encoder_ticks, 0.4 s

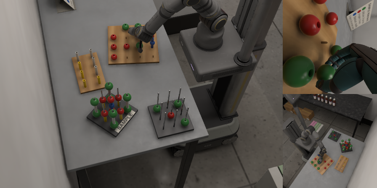R joints -17 29 -21 125 -64 44 91, 377 -162 41, -44 -37 -82, 64 -77 0, 31, tips 13 17 104, 18 60 105, 3 61 105. Torso joints 575. Base. Camera 718 1083 1484, -15 -52 -84, -96 27 1
1859,2382,1810,3470,1319,2552,3079,31,13,17,104,18,60,105,3,61,105,575,0,0,2048

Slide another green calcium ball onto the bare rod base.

1785,2245,1860,3500,1372,2665,3009,16,14,30,101,18,48,103,4,55,103,575,0,0,2048
